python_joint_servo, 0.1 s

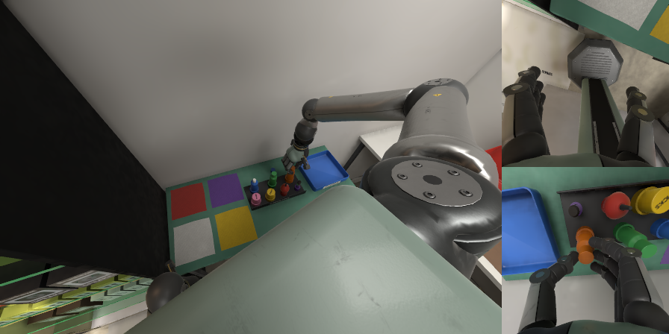R joints 70 76 -100 99 -62 -8 36, 404 -476 116, 0 2 -100, 27 96 2, 19, tips 0 -18 145, 23 14 146, 0 18 147, -23 14 146. L joints -15 31 -54 134 27 -101 123, 211 105 102, 0 0 -100, 0 -100 0, 126, tips 0 76 145, 23 -74 147, 0 -74 147, -23 -74 147. Torso joints 870. Base. Camera 108 -47 807, 48 -32 -82, -55 -83 0
right.servo_j([1.227, 1.331, -1.741, 1.730, -1.075, -0.143, 0.637])
right.gripper.move(0.019)
right.move_thumb(0.000, -0.018, 0.145)
right.move_index(0.023, 0.014, 0.146)
right.move_middle(0.000, 0.018, 0.147)
right.move_ring(-0.023, 0.014, 0.146)
left.servo_j([-0.265, 0.548, -0.939, 2.340, 0.477, -1.763, 2.142])
left.gripper.move(0.126)
left.move_thumb(0.000, 0.076, 0.145)
left.move_index(0.023, -0.074, 0.147)
left.move_middle(0.000, -0.074, 0.147)
left.move_ring(-0.023, -0.074, 0.147)
torso.move(0.870)
base.move(0.000, 0.000, 0.000)

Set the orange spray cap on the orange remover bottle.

right.servo_j([1.220, 1.328, -1.743, 1.725, -1.066, -0.144, 0.633])
right.gripper.move(0.004)
right.move_thumb(0.000, -0.016, 0.144)
right.move_index(0.023, 0.015, 0.146)
right.move_middle(0.000, 0.013, 0.146)
right.move_ring(-0.023, 0.015, 0.146)
